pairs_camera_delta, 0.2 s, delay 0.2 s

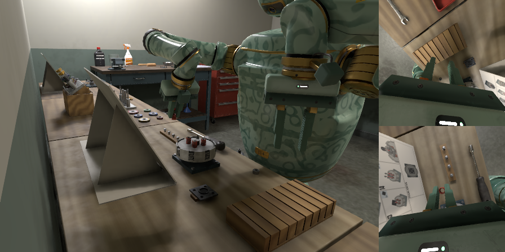R -52 -42 812, -23 71 66, 89 -12 43, 15. L 185 30 449, -3 95 30, -97 -10 21, 32. Base. Camera 342, 2 -95 -31

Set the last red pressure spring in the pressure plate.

R: position x=+54 y=+20 z=-47 rotation rx=-0.6 ry=+26.5 rz=+8.0 grip=-15 | L: position x=+0 y=-1 z=+0 rotation rx=+0.0 ry=+0.0 rz=+0.1
